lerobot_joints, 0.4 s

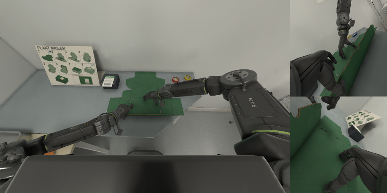R joints 80 27 -124 87 80 -13 1, 494 -40 13, 2 2 -100, 41 91 3, 81, tips 14 -9 103, 18 89 104, 4 91 105, -11 90 102, -24 88 86. L joints 14 57 -62 130 -11 -39 58, 381 99 73, 31 -21 -93, -77 52 -38, 33, tips 11 -7 91, 13 -70 91, 5 -37 62, -9 -34 55, -18 -33 50. Torso joints 779. Base. Head 0 56. Camera 119 0 637, 56 0 -83, 0 -100 0
{"right_j1.pos": 79.6, "right_j2.pos": 27.5, "right_j3.pos": -123.8, "right_j4.pos": 87.1, "right_j5.pos": 79.5, "right_j6.pos": -12.9, "right_j7.pos": 0.7, "right_grip.pos": 100, "right_thumb_x.pos": 14.5, "right_thumb_y.pos": -9.4, "right_thumb_z.pos": 102.6, "right_index_x.pos": 17.7, "right_index_y.pos": 89.0, "right_index_z.pos": 104.3, "right_middle_x.pos": 3.6, "right_middle_y.pos": 91.3, "right_middle_z.pos": 105.2, "right_ring_x.pos": -10.6, "right_ring_y.pos": 89.9, "right_ring_z.pos": 102.2, "right_little_x.pos": -23.7, "right_little_y.pos": 87.9, "right_little_z.pos": 85.7, "left_j1.pos": 14.0, "left_j2.pos": 56.7, "left_j3.pos": -62.2, "left_j4.pos": 130.1, "left_j5.pos": -10.9, "left_j6.pos": -38.5, "left_j7.pos": 58.4, "left_grip.pos": 41, "left_thumb_x.pos": 10.8, "left_thumb_y.pos": -7.3, "left_thumb_z.pos": 91.4, "left_index_x.pos": 13.0, "left_index_y.pos": -69.7, "left_index_z.pos": 91.3, "left_middle_x.pos": 5.0, "left_middle_y.pos": -36.6, "left_middle_z.pos": 62.4, "left_ring_x.pos": -8.5, "left_ring_y.pos": -33.8, "left_ring_z.pos": 55.4, "left_little_x.pos": -18.1, "left_little_y.pos": -32.9, "left_little_z.pos": 50.2, "t1.pos": 778.6, "forward.pos": 0.0, "left.pos": 0.0, "turn_left.pos": 0.0, "pan.pos": 0.1, "tilt.pos": 56.0}

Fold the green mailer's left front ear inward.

{"right_j1.pos": 79.1, "right_j2.pos": 26.1, "right_j3.pos": -124.6, "right_j4.pos": 85.4, "right_j5.pos": 82.1, "right_j6.pos": -13.4, "right_j7.pos": -1.3, "right_grip.pos": 90, "right_thumb_x.pos": 10.4, "right_thumb_y.pos": -5.7, "right_thumb_z.pos": 103.4, "right_index_x.pos": 17.8, "right_index_y.pos": 89.0, "right_index_z.pos": 104.3, "right_middle_x.pos": 3.6, "right_middle_y.pos": 85.7, "right_middle_z.pos": 107.2, "right_ring_x.pos": -10.6, "right_ring_y.pos": 89.9, "right_ring_z.pos": 102.2, "right_little_x.pos": -23.7, "right_little_y.pos": 87.8, "right_little_z.pos": 85.8, "left_j1.pos": 7.0, "left_j2.pos": 78.0, "left_j3.pos": -59.4, "left_j4.pos": 136.6, "left_j5.pos": -11.1, "left_j6.pos": -30.3, "left_j7.pos": 67.6, "left_grip.pos": 39, "left_thumb_x.pos": 12.4, "left_thumb_y.pos": -8.5, "left_thumb_z.pos": 90.9, "left_index_x.pos": 12.8, "left_index_y.pos": -70.6, "left_index_z.pos": 91.6, "left_middle_x.pos": 5.0, "left_middle_y.pos": -36.6, "left_middle_z.pos": 61.7, "left_ring_x.pos": -8.6, "left_ring_y.pos": -33.9, "left_ring_z.pos": 55.5, "left_little_x.pos": -17.7, "left_little_y.pos": -32.9, "left_little_z.pos": 49.4, "t1.pos": 778.2, "forward.pos": 0.0, "left.pos": 0.0, "turn_left.pos": 0.0, "pan.pos": 0.1, "tilt.pos": 56.0}
